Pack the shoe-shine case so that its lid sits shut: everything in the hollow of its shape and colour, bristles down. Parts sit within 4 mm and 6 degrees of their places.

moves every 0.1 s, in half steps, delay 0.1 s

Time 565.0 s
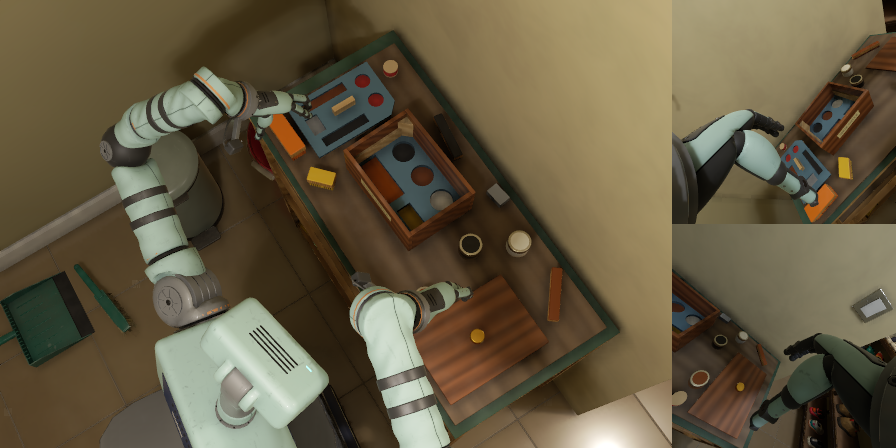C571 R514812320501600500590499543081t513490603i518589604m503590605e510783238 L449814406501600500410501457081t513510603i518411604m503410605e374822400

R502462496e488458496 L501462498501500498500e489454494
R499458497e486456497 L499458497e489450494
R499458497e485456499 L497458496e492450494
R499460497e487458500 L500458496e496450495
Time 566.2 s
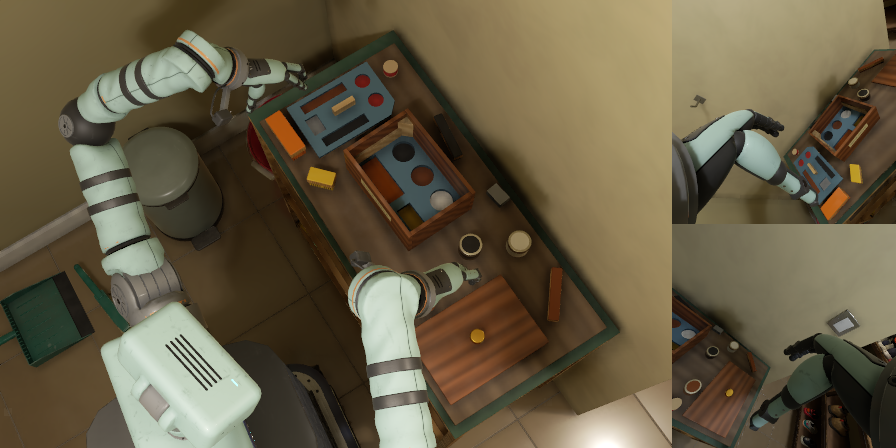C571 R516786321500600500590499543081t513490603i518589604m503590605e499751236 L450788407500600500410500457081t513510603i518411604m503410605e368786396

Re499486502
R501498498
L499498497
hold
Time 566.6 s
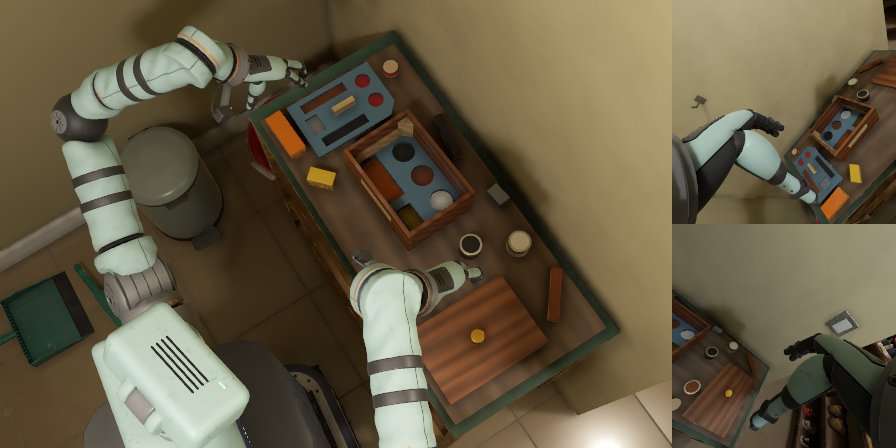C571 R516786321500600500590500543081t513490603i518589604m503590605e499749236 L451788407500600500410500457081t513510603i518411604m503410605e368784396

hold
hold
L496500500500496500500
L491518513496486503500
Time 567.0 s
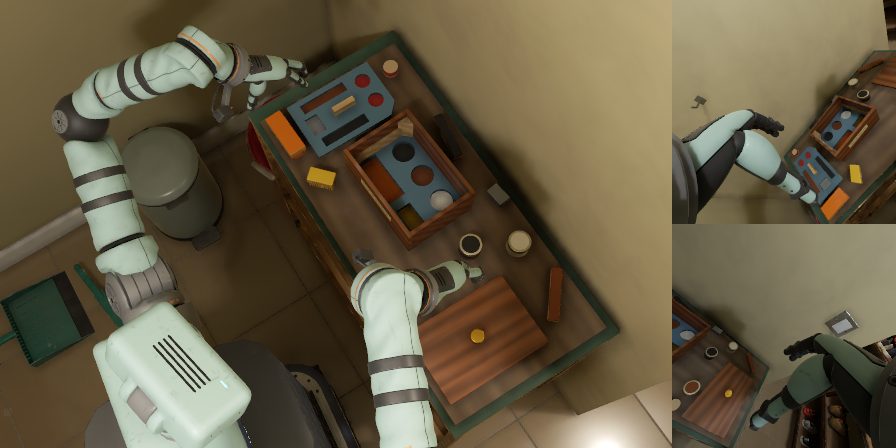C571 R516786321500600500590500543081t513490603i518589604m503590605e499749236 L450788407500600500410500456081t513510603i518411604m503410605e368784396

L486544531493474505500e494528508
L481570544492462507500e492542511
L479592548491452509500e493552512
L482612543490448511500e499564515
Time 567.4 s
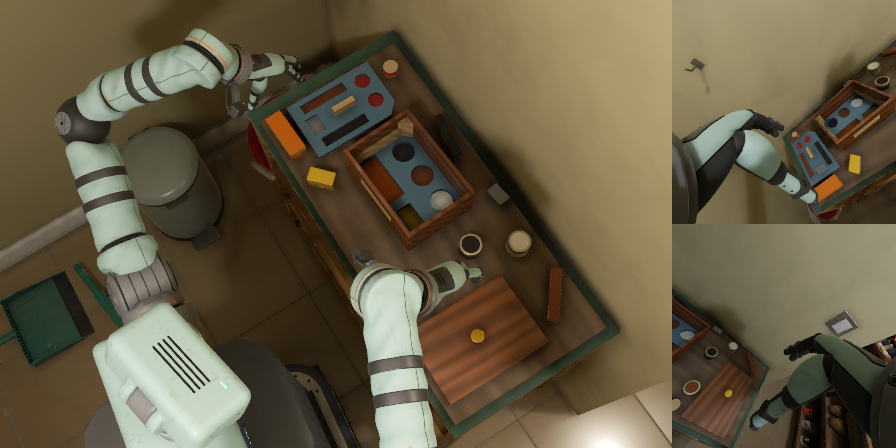C571 R516786321500600500590500543081t513490603i518589604m503590605e499749236 L447804416496600492426492433081t513510603i518411604m503410605e366793398

L493624530490448511500e509568516
L506630514493452510500e518572517
Re500500504 L518630496496458507500e528578515
L531618480500466504500e536572512
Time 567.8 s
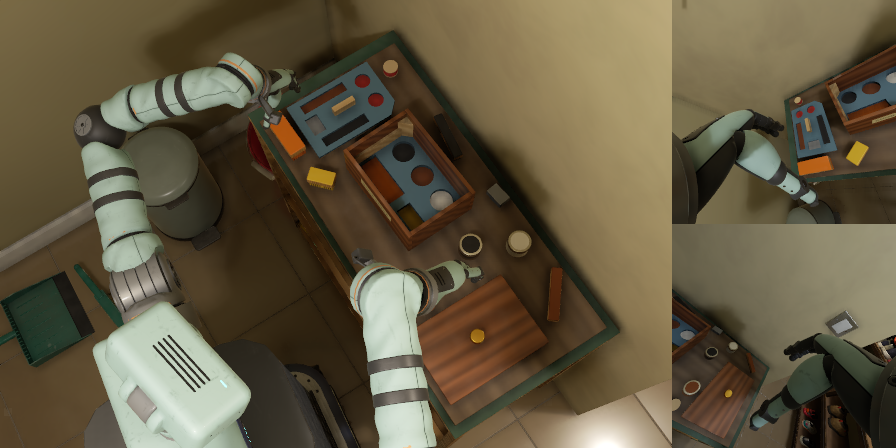C571 R516785321500600500590500543081t513490603i518589604m503590605e499749236 L447830421493598484453483414081t513510603i518411604m503410605e368805401

L538602466503472504500e546568511
L541580461504480500500e548560507
L537560461504488497500e541544504
L527538467504492497500e526528502
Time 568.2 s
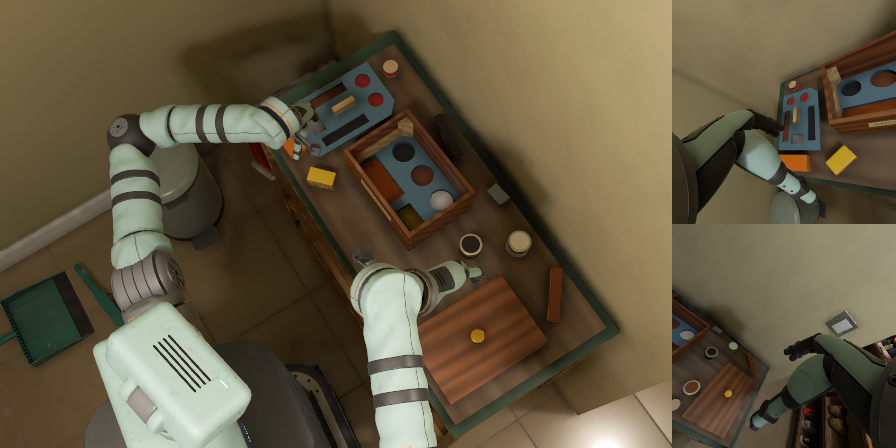C571 R516786321500600500590500543081t513490603i518589604m503590605e499749236 L456852414494599485470484406081t513510603i518411604m503410605e377820403

L514518478504496497500
L505504491
hold
hold
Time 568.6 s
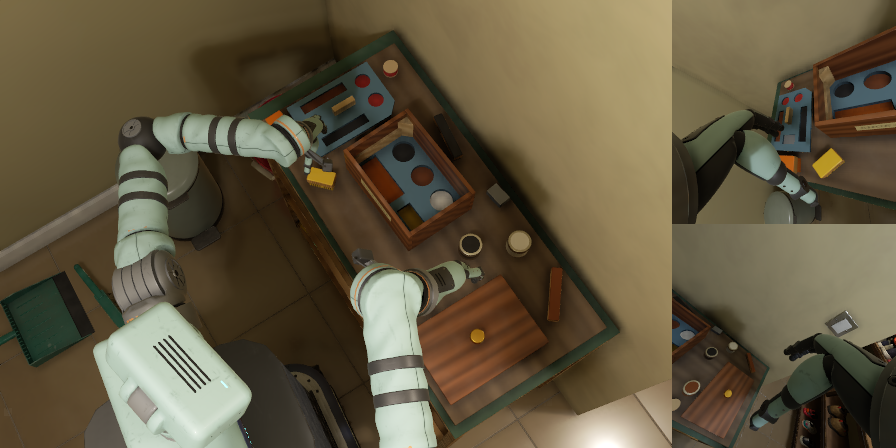C571 R516785321500600500590500543081t513490603i518589604m503590605e499749236 L459856411496599487472486405081t513510603i518411604m503410605e381823403

hold
hold
L498494495
L497492494
hold
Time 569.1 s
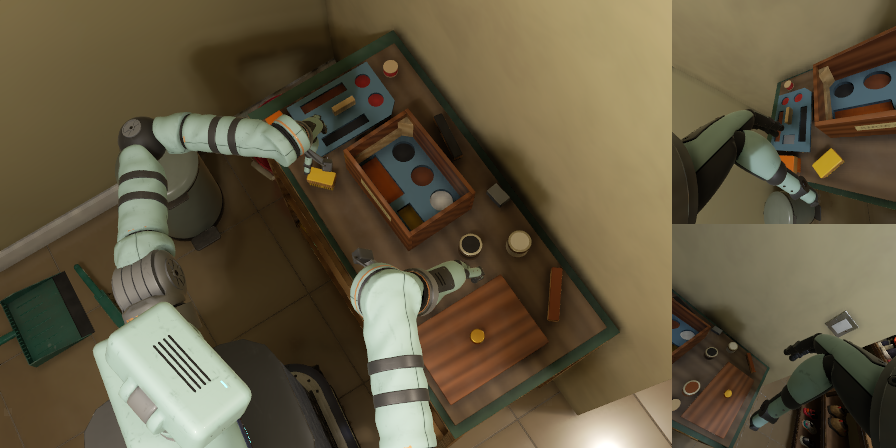C571 R516785321500600500590500543081t513490603i518589604m503590605e499749236 L459856411496599487472486405081t513510603i518411604m503410605e381823403

hold
hold
L499520497
L499550497
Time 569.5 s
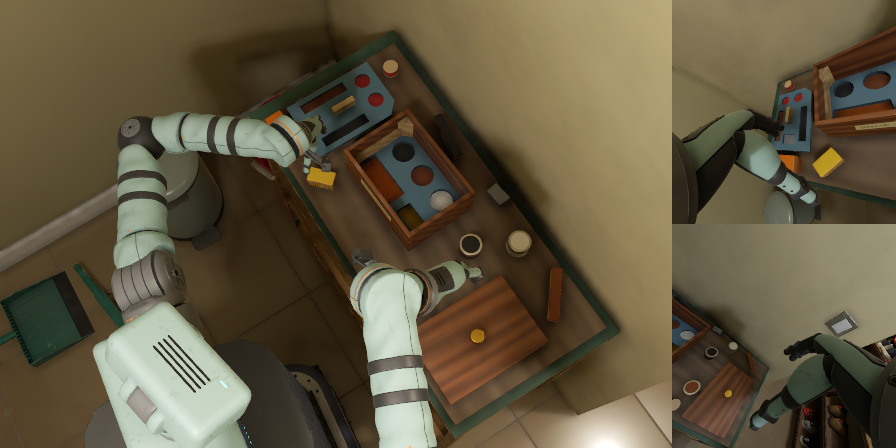C571 R516785321500600500590500543081t513490603i518589604m503590605e499749236 L459856411496599487472486405081t513510603i518411604m503410605e381823403

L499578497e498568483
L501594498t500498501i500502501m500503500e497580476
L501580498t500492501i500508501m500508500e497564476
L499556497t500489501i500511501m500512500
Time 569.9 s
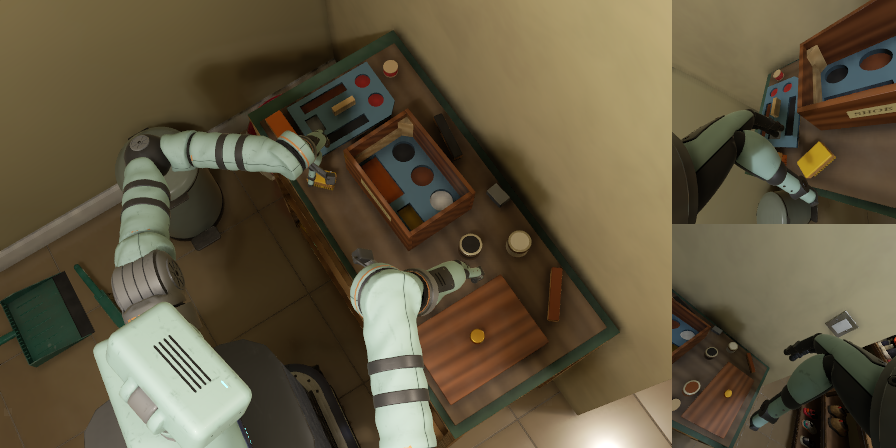C571 R516785321500600500590500543081t513490603i518589604m503590605e499749236 L459876411496599486472486405081t513508604i518414605m503414605e380839399

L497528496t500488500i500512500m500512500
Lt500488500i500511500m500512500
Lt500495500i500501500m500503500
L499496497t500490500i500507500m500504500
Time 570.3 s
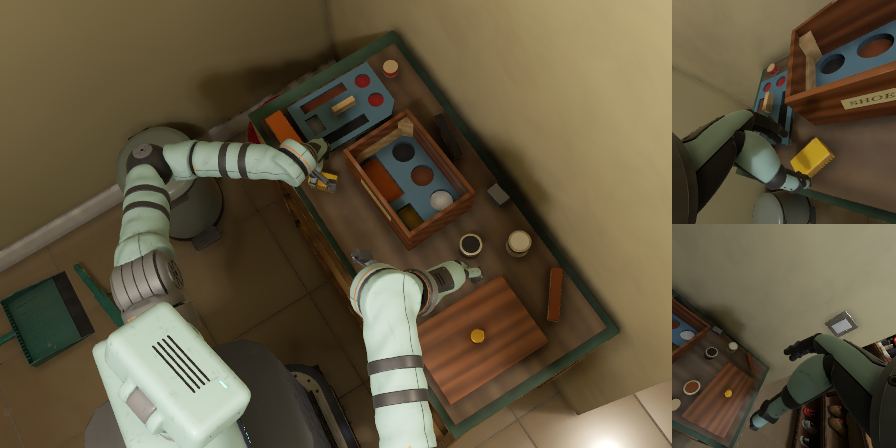C571 R516785321500600500590500543081t513490603i518589604m503590605e499749236 L459880411496599486472486405055t513495604i518427605m504427605e379841397

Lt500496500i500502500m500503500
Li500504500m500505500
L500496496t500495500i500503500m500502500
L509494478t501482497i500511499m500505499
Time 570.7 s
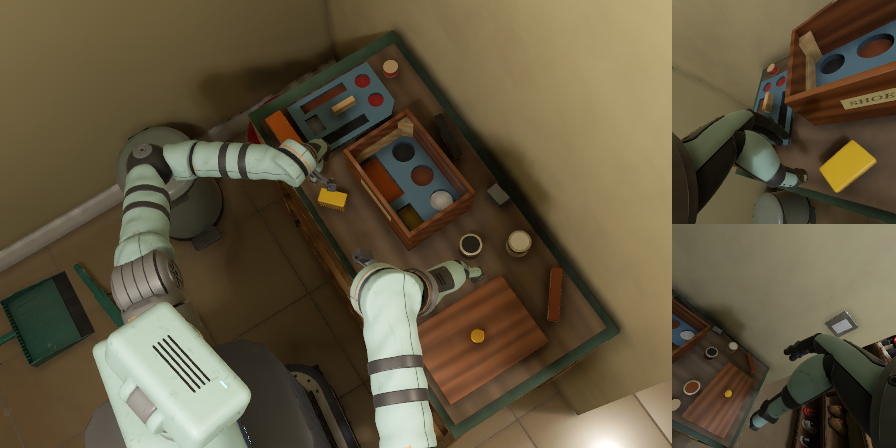C571 R516785321500600500590500543081t513490603i518589604m503590605e499749236 L459880411496599486472486405047t513490605i518430606m504430605e379841397

L523494453t499500500i500500499m500501500
L528496442t500505500i500498500
L525496443
L515496463
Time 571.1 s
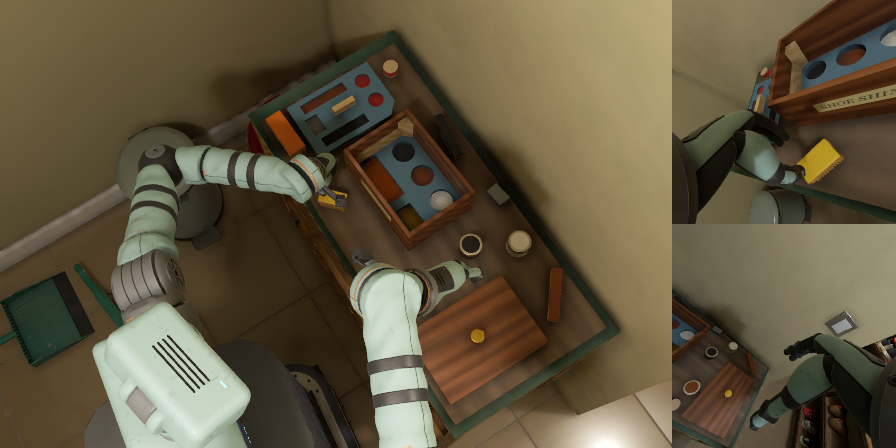C571 R516785321500600500590500543081t513490603i518589604m503590605e499749236 L465880400496599487472486405043t513488604i518432605m504432605e387843398

L507496483t500502500
L500496496
hold
L498498499501502498500
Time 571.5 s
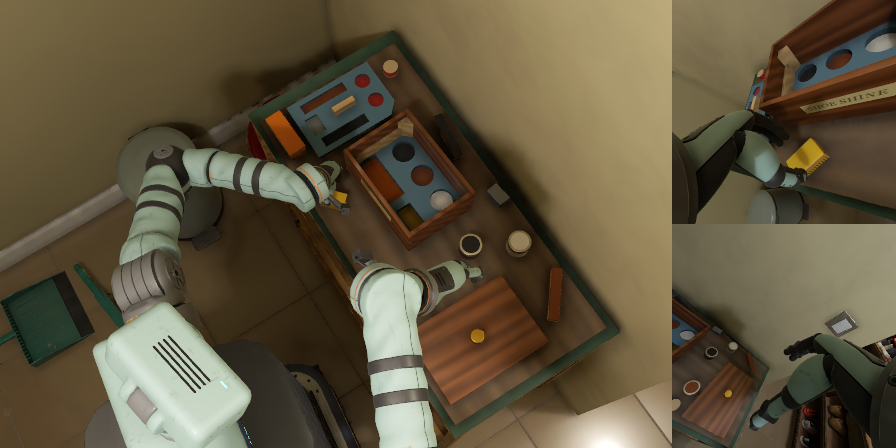C571 R516785321500600500590500543081t513490603i518589604m503590605e499749236 L466880398496599487472486405045t513489604i518431605m504432605e388844398

L499514497
L497534496500500500500t500498500i500502500m500502500
L498542499t500497500m500501500
L498542499t500492500i500505500m500503500
